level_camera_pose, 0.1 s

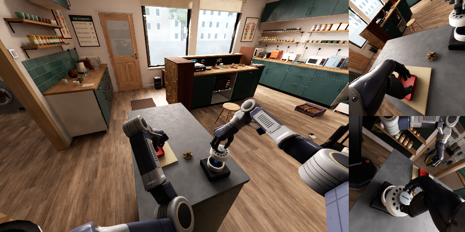R 235 474 434, 0 100 1, -98 1 -20, 33, tips 14 22 124, 23 71 125, 5 69 125, -10 43 56, -22 41 51. L -80 478 445, 0 100 0, -39 0 -92, 20, tips 15 -29 124, 24 -65 125, 6 -64 126, -10 -40 66, -22 -39 59. Base. Camera 1489, 0 54 84, 100 0 0
R559619359500600501402501480033t500500500i500500500m500500500r500500500l500500500 L480619361500600500461500408020t500500500i500500500m500500500r500500500l500500500 B500500500

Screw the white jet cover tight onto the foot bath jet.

R556619355500600500406500466018t503528492i498484496m501487495 L476619362500600500461500408020m500500499
